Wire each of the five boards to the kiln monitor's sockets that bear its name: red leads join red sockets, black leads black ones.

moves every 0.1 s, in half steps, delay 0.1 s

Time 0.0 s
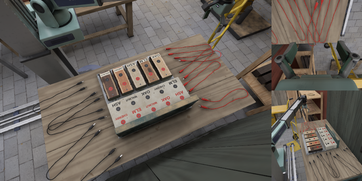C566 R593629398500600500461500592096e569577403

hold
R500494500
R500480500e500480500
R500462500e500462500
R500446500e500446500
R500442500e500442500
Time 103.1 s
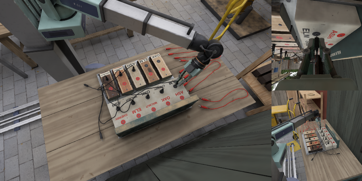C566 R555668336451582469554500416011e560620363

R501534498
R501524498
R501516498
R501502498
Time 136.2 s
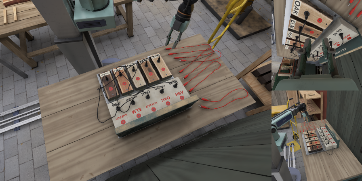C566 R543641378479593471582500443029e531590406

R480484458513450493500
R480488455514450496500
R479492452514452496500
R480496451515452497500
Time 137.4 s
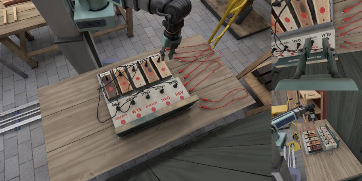C566 R534638356502600491598500520029e516585377

R488508454517452508500
R488510457517452508500
R490510458515452510500
R490508461515452510500
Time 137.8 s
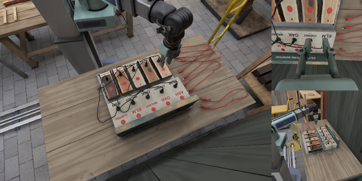C566 R532639347499600501587500549029e516586365

R492508462514452511500
R492508465513452513500
R492508468513452513500
R491508472512452514500
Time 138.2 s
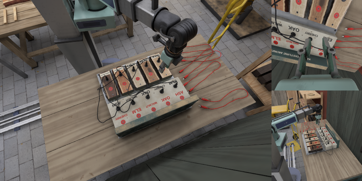C566 R531640341492599508571500570029e520587355

R492506475512452514500
R492506478510452516500
R493506479509452518500
R494506482508452519500
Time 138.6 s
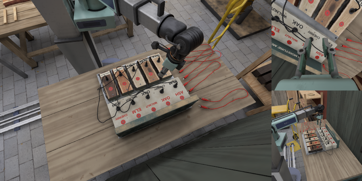C566 R530642337481598511550500587029e524589350

R494504485506452518500
R493504489506452518500
R492502491503452518500
R492502494503452518500
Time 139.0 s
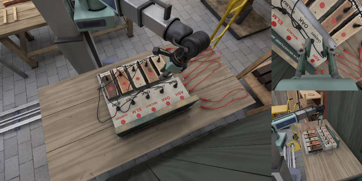C566 R529642334469595508525500597029e530591348

R494502495502452520500
R497502497501452518500
R496502499499452520500
R496500499498452519500
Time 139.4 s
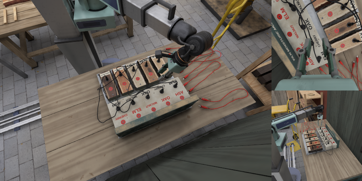C566 R527643333458591499498500600029e534593352

R497500500496452517500
R499500502496456515500
R499500502497464513500
R500502503497474510500
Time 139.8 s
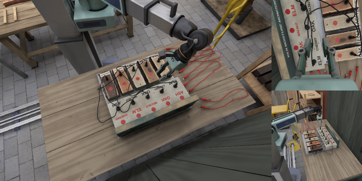C566 R527643333451586486472500596029e537595358

hold
R500500500
hold
hold
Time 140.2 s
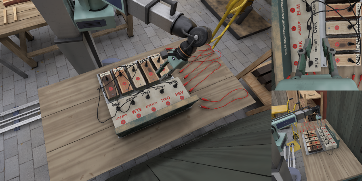C566 R527643333450584479462500592029e537597362

hold
B501501500
B506502500
B516504500
B528507500
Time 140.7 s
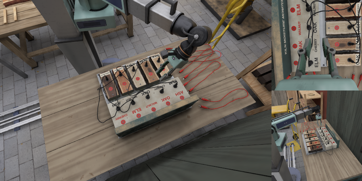C566 R527643334450584479461500592029e538597363

B539510500
B547513500
B554515500
B560516500
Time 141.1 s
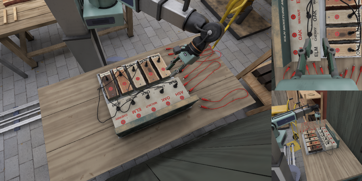C566 R540643339450584479461500592029e553597369

B563517500
B563517499
B561516499
B557515500
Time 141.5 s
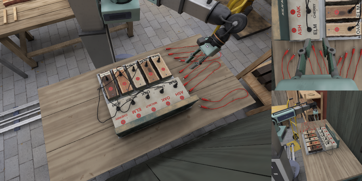C566 R568643351450584479462500592029e578597379

B551514500
B543512500
B534509500
B524506500
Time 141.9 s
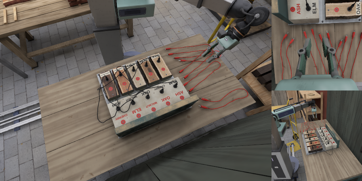C566 R587643359450584479462500592029e600597388

B512503500
hold
hold
R494516498498496506500 B500500500
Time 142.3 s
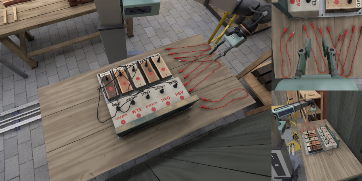C566 R596643362449584479462500592029e606597391

R493536497496492512500
R485566493491486518500
R482590491490480522500
R480608487486478527500
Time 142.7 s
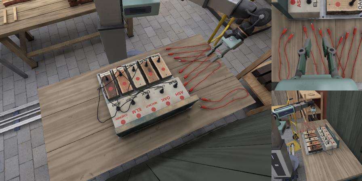C566 R594648362446581476459500591029e606602392

R481616485485476529500
R481618485482476529500
R484614487483478527500
R488598493484480523500
